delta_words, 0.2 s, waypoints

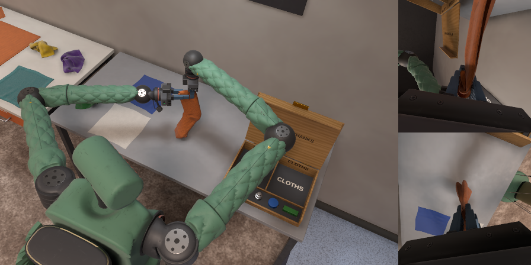R 10 1139 1155, 0 100 0, 5 0 -100, 6. L -16 1135 1154, 100 1 5, -5 1 100, 23. Base. Camera 2258, 3 78 63, 100 -4 0

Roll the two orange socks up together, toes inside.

R right 0 close 2 L right 0 tipaway 0 close 3 B500500500
